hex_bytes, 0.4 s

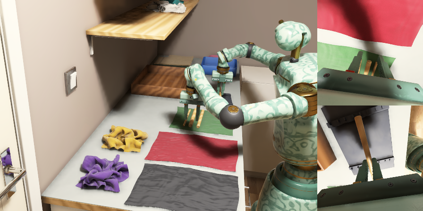R 366 676 1792, -1 100 1, 99 1 -14, 12. L 170 661 1419, 0 100 0, -97 0 23, 40. Base. Camera 740, 1 39 92, 100 -3 0

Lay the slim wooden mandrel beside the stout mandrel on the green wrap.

4136EC7F880E808896EA9800800800800800800A2E800800800
